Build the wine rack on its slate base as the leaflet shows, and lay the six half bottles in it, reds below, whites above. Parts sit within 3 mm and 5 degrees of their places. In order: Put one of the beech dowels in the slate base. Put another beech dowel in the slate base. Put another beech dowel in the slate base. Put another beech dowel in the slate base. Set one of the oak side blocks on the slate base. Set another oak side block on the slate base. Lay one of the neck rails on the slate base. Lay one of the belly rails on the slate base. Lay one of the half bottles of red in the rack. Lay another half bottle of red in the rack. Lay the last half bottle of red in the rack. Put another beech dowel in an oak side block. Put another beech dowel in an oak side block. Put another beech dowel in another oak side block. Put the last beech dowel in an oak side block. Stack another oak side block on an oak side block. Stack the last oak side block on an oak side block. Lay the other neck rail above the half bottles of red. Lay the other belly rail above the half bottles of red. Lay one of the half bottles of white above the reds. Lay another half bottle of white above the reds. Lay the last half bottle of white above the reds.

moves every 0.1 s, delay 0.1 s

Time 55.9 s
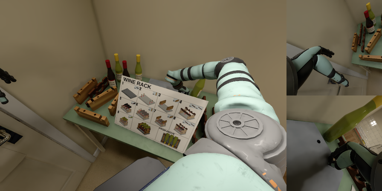C548 R572642375505599490599494492004t513531604i520544605m504550606e581556333 L401557305500600500552500415081t513510603i518411604m503410605e375524221 E468546

R500489499t500493500i501509500m500505499
R501480499t500491500i500514500m501509499
R508475493502504501500i499512500m501506500
R518475486503509501500i499506500
R529480479504513500500m501500500
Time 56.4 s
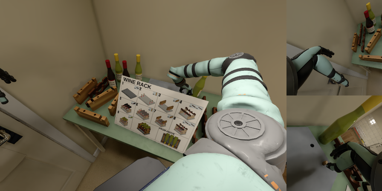C548 R575634373504600492599495487024t513522604i520558605m505558605e585551331 L401557305500600500552500415081t513510603i518411604m503410605e376523221 E468546

R538488474503514499500
R542495471502512499500
R542500470502509499500
R542502471501506499500
R542502472501505500500
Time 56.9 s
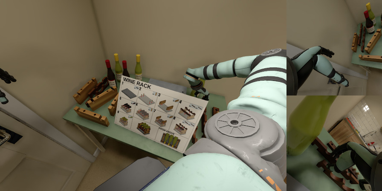C548 R595631359504600496594495467025t513521604i520558605m505558605e598542320 L401557305500600500552500415081t513510603i518411604m503410605e375524221 E468546

R541502473502505501500
R539501475502504502500
R534501479501503502500
R528500483501503501500
R521500487
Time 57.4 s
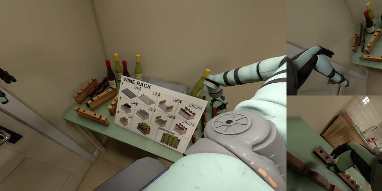C548 R616633347501600499591499460025t513521604i520558605m505558605e606535310 L401557305500600500552500415081t513510603i518411604m503410605e375524221 E468546

R515500490501501501500
R508499494
hold
hold
hold
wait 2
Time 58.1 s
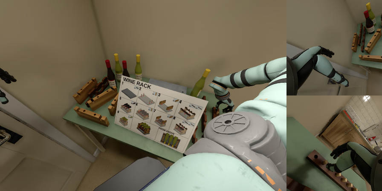C548 R622634344500600500591500458025t513521604i520558605m505558605e607533307 L401557305500600500552500415081t513510603i518411604m503410605e375524221 E468546

hold
R500509499
R500519499
R500518500
R500512499
R500505499
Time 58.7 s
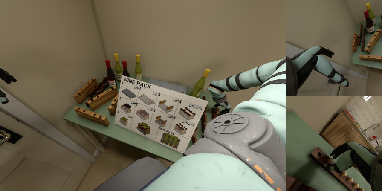C548 R622641344500600500591500458025t513521604i520558605m505558605e606537310 L401557305500600500552500415081t513510603i518411604m503410605e375524221 E468546

R500500498
hold
hold
hold
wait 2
Rt500504500i500495500m500496500
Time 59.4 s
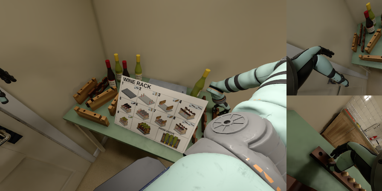C548 R622642344500600500591500458025t513521604i520558605m505558605e606538310 L401557305500600500552500415081t513510603i518411604m503410605e375524221 E468546

hold
Ri500495500m500496500
Rt500503501i500495500m500495500
Ri500495500
Rt500503500i500495500m500495500
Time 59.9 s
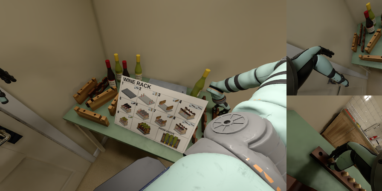C548 R622642344500600500591500458014t513525604i520551606m505552605e606538310 L401557305500600500552500415081t513510603i518411604m503410605e375524221 E468546

Rt499505500i500494500m500495500
Rt499505500i500494500m500495500
Rt500505500i500494500m500495500
Rt501504499i499498499m500498499
Rt501510496i498496497m499496497
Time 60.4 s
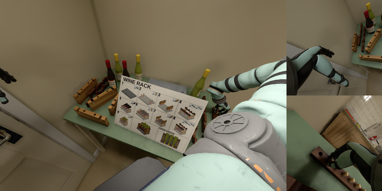C548 R622642344500600500591500458006t513528605i521545606m506547606e606538310 L401557305500600500552500415081t513510603i518411604m503410605e375524221 E468546

Rt502515494i498495497m499494496
R499493499
R499482499t500508497i499496498m500495498
R491475504500499499500
R476476513499497499500t500508497i499495498
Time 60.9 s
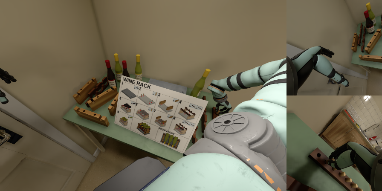C548 R621637344500600500591500458004t513530604i520545605m505548605e607536309 L401557305500600500552500415081t513510603i518411604m503410605e375524221 E468546

R465478520498496499500t500510496m500494497
R461479524498495500500t501512496i499494498m500493497
R461480527499495500500i498494498m500493496
R462482529499494499500
R464485532499494499500
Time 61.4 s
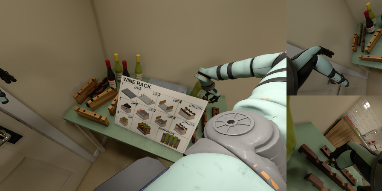C548 R603626357502600498594498466003t513530604i520545605m506548605e604536312 L401557305500600500552500415081t513510603i518411604m503410605e375524221 E468546

R466489535500494500500e480510524
R468495537501493500500e476512526
R469502538502493500500
R473511536502493501500
R478516534502492501500
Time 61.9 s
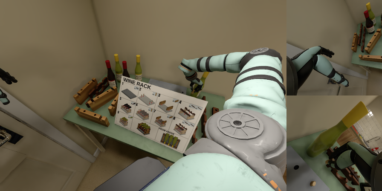C548 R585625378502600498598498478004t513530604i520545605m506548605e593544325 L401557306500600500552500415081t513510603i518411604m503410605e375524221 E468546

R484519529502492501500
R491519523502493501500
R496516515501494501500
R498513508501496500500
R499508503
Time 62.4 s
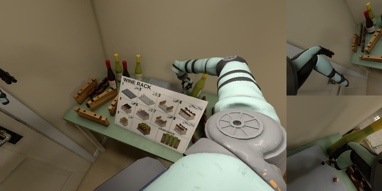C548 R579635391500600499600500490004t513530604i520545605m506548605e581554333 L401557305500600500552500415081t513510603i518411604m503410605e375524221 E468546

R500503500
hold
hold
hold
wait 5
R500499499499500501500
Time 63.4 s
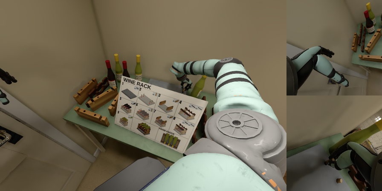C548 R579637392501600500600499491004t513530604i520545605m506548605e580556334 L401557305500600500552500415081t513510603i518411604m503410605e375524221 E468546

R499500499496500501500
R499501499496500500500
R499501499t500512496i499495498m499492496
R499502499
R500501499
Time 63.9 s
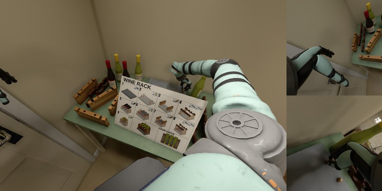C548 R578638392500600495600500491004t513530604i520545605m505548605e578558334 L401557305500600500552500415081t513510603i518411604m503410605e375524221 E468546

R500501498
R500502498
R500502499
R500502499
R500503499
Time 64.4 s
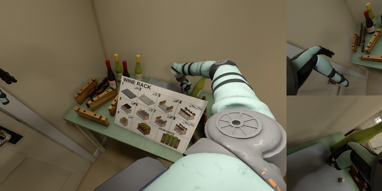C548 R578640392500600495600500491003t513530604i520545605m505548605e577559334 L401557305500600500552500415081t513510603i518411604m503410605e375524221 E468546

R500503499
R500503499
R500503498
R500502498
hold
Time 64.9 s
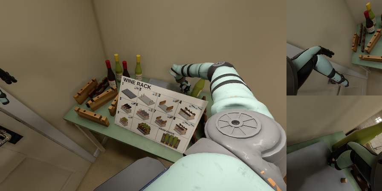C548 R578643392500600495600500491003t513530604i520545605m505547605e577561335 L401557305500600500552500415081t513510603i518411604m503410605e375524221 E468546

R500499499
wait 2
Rt500506498i500498499m500496498
R500500499t500499500i500499500m500499500
Ri500501500m500501500
R500499499t500499500i500502500m500502500
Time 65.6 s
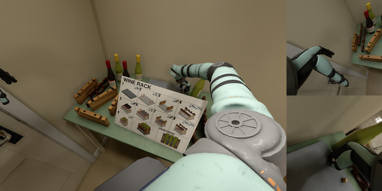C548 R578643392500600495600500491005t513529604i520545605m505548605e576561335 L401557305500600500552500415081t513510603i518411604m503410605e375524221 E468546

R500497499t500498500i500503500m500503500
R500495499t500497500i500504500m500503500
R500488499t500492500i500511500m500508500
R500481497t500494500
R498476486499499502500
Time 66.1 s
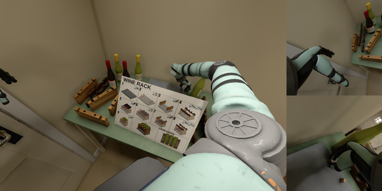C548 R579640392500600495600500491017t513524604i520552605m505554605e577560334 L401557305500600500552500415081t513510603i518411604m503410605e375524221 E468546

R499474473499499503500
R507478463499499503500
R518484458498499502500
R526492457497498500500
R530498458497497498500
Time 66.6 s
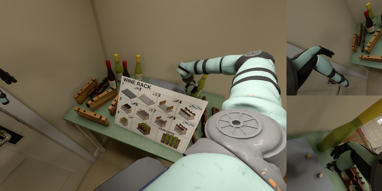C548 R583630375497600494600503494024t513521604i520557605m505558605e592547327 L401557305500600500552500415081t513510603i518411604m503410605e375524221 E468546

R531503459498497498500
R532507460500496498500
R533506460501495499500
R533504460502495500500
R532502462503496500500
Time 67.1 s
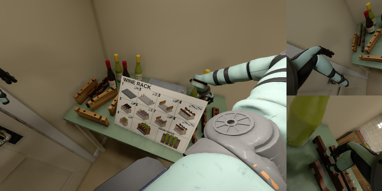C548 R601633354500600494600500502024t513521604i520557605m505558605e604537313 L401557305500600500552500415081t513510603i518411604m503410605e375524221 E468546

R531500465503496500500
R527499470502497501500
R522499475501498501500
R516498481501498500500
R512498487501499500500
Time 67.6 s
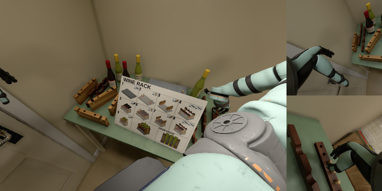C548 R615634338500600499600500508024t513521604i520557605m505558605e609528302 L401557306500600500552500415081t513510603i518411604m503410605e375524222 E468546

R507498492
hold
hold
hold
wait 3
R500510499501499500500
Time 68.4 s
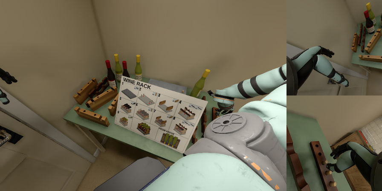C548 R618634336500600499600500509024t513521604i520557605m505558605e609526300 L401557306500600500552500415081t513510603i518411604m503410605e375524221 E468546

R500520499
R500519499
R500513499
R500506499
hold
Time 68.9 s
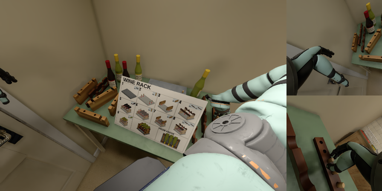C548 R618643336500600500600500510024t513521604i520557605m505558605e608532304 L401557306500600500552500415081t513510603i518411604m503410605e375524221 E468546

hold
hold
hold
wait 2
Rt500504500i500496500m500496500
hold
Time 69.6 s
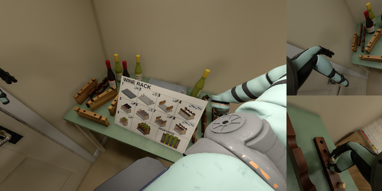C548 R618643336500600500600500510024t513521604i520557605m505558605e609532305 L401557306500600500552500415081t513510603i518411604m503410605e375524221 E468546

Ri500496500m500496500
Rt500503500i500496500m500495500
Rt500503500i500496500
Ri500496500m500495500
Rt500503500i500495500m500495500
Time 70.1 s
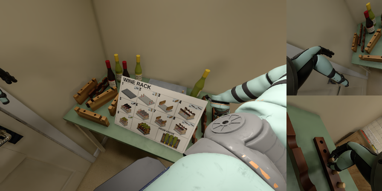C548 R618643336500600500600500510013t513526604i520552605m505551605e609532305 L401557306500600500552500415081t513510603i518411604m503410605e375524221 E468546

Rt500503500i500495500m500495500
Rt500503500i500495500m500495500
Rt500499500m501500500
Rt500505499i499498499m500498499
Rt501511497i498496498m500496497
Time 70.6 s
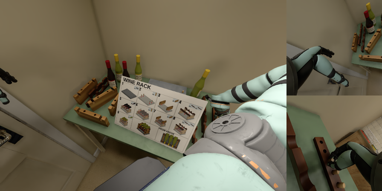C548 R618643336500600500600500510006t513527604i521546606m505546606e609532305 L401557306500600500552500415081t513510603i518411604m503410605e375524222 E468546

Rt501513496i498496498m499494497
Rt501509497m500495498
R499492499
R498481500
R493475510499496500500m499495497
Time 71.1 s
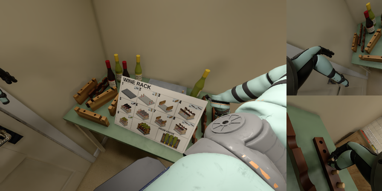C548 R618642336500600500600500510005t513529604i520547605m506547605e609531304 L401557306500600500552500415081t513510603i518411604m503410605e375524221 E468546

R483476526496490500500
R476479537494486500500t501509497
R471480541493484500500
R469481540494483501500i499495498
R467483536494482502500t500508497m500496498
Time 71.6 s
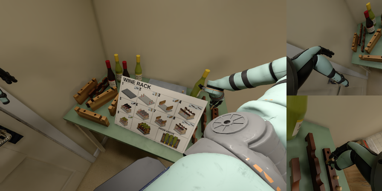C548 R608630351501600492596502529004t513530604i520547605m505546605e608529305 L401557306500600500552500415081t513510603i518411604m503410605e375524222 E468546

R465484531495481502500t500509497
R464486527496482502500t500508497
R463489524497482502500
R462491521497481502500
R462493518498481502500
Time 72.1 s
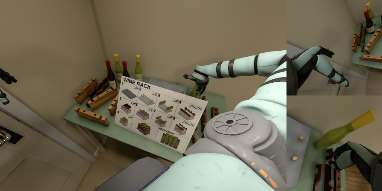C548 R589623368502598482580509559004t513529604i520547605m505546605e605534311 L401557306500600500552500415081t513510603i518411604m503410605e375524221 E468546

R462494516499481503500e490504513
R462495515500481503500e490505513
R463496514500482503500t500508498
R464498512500482503500
R465499512501481503500
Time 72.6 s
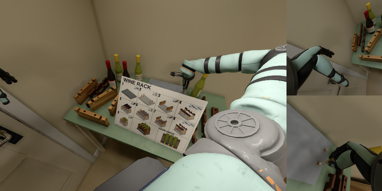C548 R568621377504598480554514583004t513529604i520546605m505546605e600538318 L401558306500600500552500415081t513510603i518411604m503410605e375524221 E468546

R465500513502481504500t500509497
R466501513502482504500t500511496i499494498m500495498
R466503513502482503500t501512496
R466504512503481503500m500494497
R466506512504481504500
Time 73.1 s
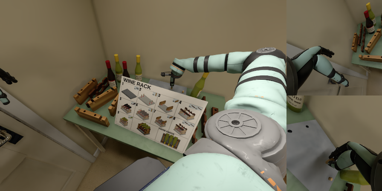C548 R549622385505599484521515597004t512530604i520546605m505546605e594544325 L401558306500600500552500415081t513510603i518411604m503410605e375524221 E468546

R466508512504482504500
R466510510504482503500
R465511509504482503500
R465513508504483504500
R467514507505483504500
